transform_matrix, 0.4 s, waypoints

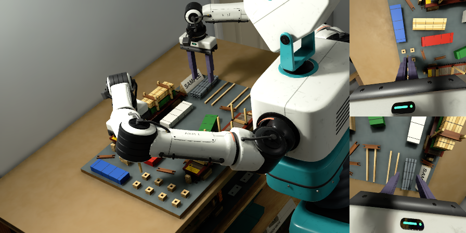R 581 -269 78, 0 0 -100, 100 3 0, 59. L 483 240 130, 1 0 -100, -6 -100 0, 5. Base. Camera -486 1152 1203, 53 -61 -58, -81 -56 -15
right matrix: -0.025 1.000 0.000 0.581 1.000 0.025 0.004 -0.269 0.004 0.000 -1.000 0.078; gripper: 0.059
left matrix: 0.998 -0.062 0.007 0.483 -0.062 -0.998 0.000 0.240 0.007 0.000 -1.000 0.130; gripper: 0.005
base: 0.000 0.000 0.000

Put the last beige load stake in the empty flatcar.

right matrix: -0.013 1.000 0.001 0.586 1.000 0.013 -0.006 -0.278 -0.006 0.001 -1.000 0.066
left matrix: 0.998 -0.063 0.003 0.423 -0.063 -0.998 0.001 0.162 0.002 -0.001 -1.000 0.132; gripper: 0.000
